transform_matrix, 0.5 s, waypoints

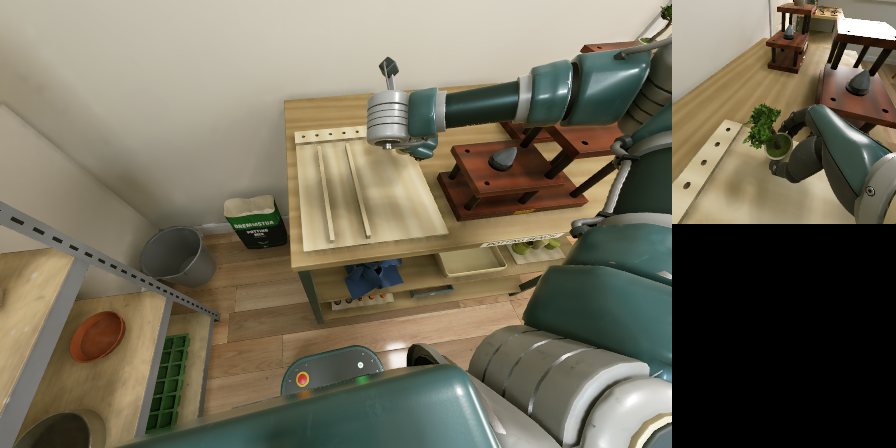R 554 -284 901, 54 -4 -84, -8 -100 -1, 39, tips 15 18 124, 23 73 125, 6 71 125, -10 43 56, -22 42 51. Base. Camera 120 -18 1303, 51 -11 -85, -20 -98 0
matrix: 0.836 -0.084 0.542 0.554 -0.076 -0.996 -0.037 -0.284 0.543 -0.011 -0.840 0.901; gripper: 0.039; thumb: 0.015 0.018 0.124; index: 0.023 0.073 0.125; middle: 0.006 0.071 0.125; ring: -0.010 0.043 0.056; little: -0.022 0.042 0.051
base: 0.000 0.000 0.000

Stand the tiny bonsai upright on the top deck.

matrix: 0.630 -0.079 0.773 0.550 -0.061 -0.997 -0.052 -0.283 0.774 -0.015 -0.633 0.904; gripper: 0.024; thumb: 0.016 0.036 0.121; index: 0.023 0.065 0.124; middle: 0.006 0.061 0.123; little: -0.021 0.041 0.052
